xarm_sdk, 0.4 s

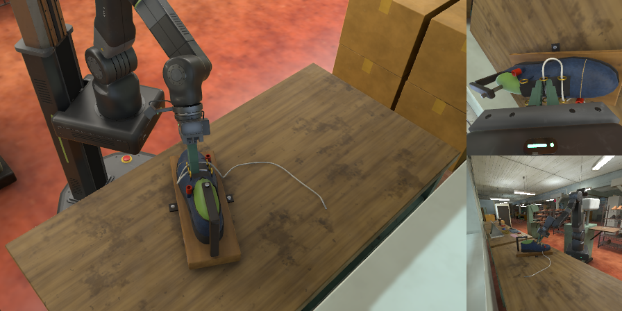R 443 -347 114, 25 -47 -85, -39 75 -53, 7. Camera 699 -1028 946, -16 66 -74, 96 27 3
arm.set_servo_cartesian([442.7, -346.7, 113.8, -148.2, 0.1, -152.4])
arm.set_gripper_position(57)

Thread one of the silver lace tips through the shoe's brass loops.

arm.set_servo_cartesian([442.5, -345.7, 115.8, -148.3, 0.0, -152.5])
arm.set_gripper_position(2)
